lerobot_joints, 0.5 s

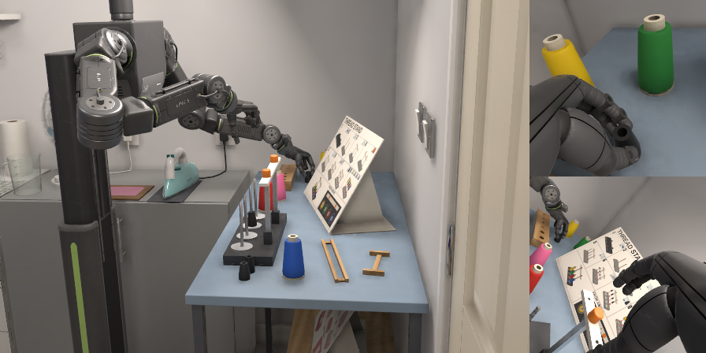R joints 28 63 -39 134 70 -43 -4, 409 -111 1156, 17 29 -94, 47 81 34, 68, tips 12 -1 105, 20 80 105, 5 80 105, -8 34 55, -18 33 50. L joints 7 36 -1 64 42 -31 36, 532 475 889, 33 -35 -88, -72 -69 0, 15, tips 12 -24 104, 20 -50 106, 5 -54 105, -8 -34 52, -17 -33 48. Torso joints 915. Base. Camera 680 -1673 1449, -14 96 -25, 99 13 -3
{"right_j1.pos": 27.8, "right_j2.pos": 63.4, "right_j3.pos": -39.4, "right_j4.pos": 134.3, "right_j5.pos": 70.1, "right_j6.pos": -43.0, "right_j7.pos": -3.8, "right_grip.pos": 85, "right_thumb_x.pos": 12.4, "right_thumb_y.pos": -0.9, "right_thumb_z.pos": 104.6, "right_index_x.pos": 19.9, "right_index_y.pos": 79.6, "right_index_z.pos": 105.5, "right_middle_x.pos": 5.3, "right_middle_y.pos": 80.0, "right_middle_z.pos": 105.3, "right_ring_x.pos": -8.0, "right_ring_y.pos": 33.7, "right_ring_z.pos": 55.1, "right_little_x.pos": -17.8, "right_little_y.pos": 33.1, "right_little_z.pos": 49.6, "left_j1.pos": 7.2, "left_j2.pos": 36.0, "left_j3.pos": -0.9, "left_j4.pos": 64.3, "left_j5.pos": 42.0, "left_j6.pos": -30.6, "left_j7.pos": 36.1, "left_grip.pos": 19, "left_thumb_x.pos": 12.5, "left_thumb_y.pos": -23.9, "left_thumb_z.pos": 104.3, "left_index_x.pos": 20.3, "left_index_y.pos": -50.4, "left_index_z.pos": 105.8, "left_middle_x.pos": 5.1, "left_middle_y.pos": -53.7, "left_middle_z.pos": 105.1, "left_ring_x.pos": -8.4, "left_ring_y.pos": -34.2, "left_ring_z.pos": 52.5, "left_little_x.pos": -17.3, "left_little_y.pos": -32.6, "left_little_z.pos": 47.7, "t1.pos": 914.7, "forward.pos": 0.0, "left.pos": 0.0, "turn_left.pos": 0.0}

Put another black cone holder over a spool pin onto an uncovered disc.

{"right_j1.pos": 27.8, "right_j2.pos": 63.5, "right_j3.pos": -39.4, "right_j4.pos": 134.3, "right_j5.pos": 70.1, "right_j6.pos": -43.0, "right_j7.pos": -3.8, "right_grip.pos": 85, "right_thumb_x.pos": 12.5, "right_thumb_y.pos": -1.2, "right_thumb_z.pos": 104.6, "right_index_x.pos": 19.8, "right_index_y.pos": 79.8, "right_index_z.pos": 105.4, "right_middle_x.pos": 5.2, "right_middle_y.pos": 80.7, "right_middle_z.pos": 105.3, "right_ring_x.pos": -8.2, "right_ring_y.pos": 33.6, "right_ring_z.pos": 54.8, "right_little_x.pos": -17.2, "right_little_y.pos": 33.2, "right_little_z.pos": 49.8, "left_j1.pos": -2.2, "left_j2.pos": 38.0, "left_j3.pos": 3.8, "left_j4.pos": 89.5, "left_j5.pos": 34.1, "left_j6.pos": -44.2, "left_j7.pos": 47.4, "left_grip.pos": 1, "left_thumb_x.pos": 13.3, "left_thumb_y.pos": -33.8, "left_thumb_z.pos": 101.7, "left_index_x.pos": 19.4, "left_index_y.pos": -43.6, "left_index_z.pos": 103.8, "left_middle_x.pos": 5.0, "left_middle_y.pos": -47.8, "left_middle_z.pos": 103.1, "left_ring_x.pos": -8.3, "left_ring_y.pos": -34.1, "left_ring_z.pos": 49.2, "left_little_x.pos": -17.4, "left_little_y.pos": -32.6, "left_little_z.pos": 44.6, "t1.pos": 915.0, "forward.pos": 0.0, "left.pos": 0.0, "turn_left.pos": 0.0}
